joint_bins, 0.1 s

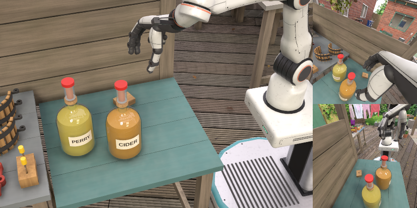R joints -19 9 77 -72 97 71, 668 49 451, 30 2 -96, 28 -96 6, 85, tips 21 13 177, 34 119 178, 9 119 178, -14 57 94, -31 55 85. Torso joints 410. Camera 908 1170 1266, -19 -72 -66, -97 25 0

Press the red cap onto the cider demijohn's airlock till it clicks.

128 128 128 128 128 128 159 128 128 128 128 128 128 128 128 128 128 128 128 128 128 128 128
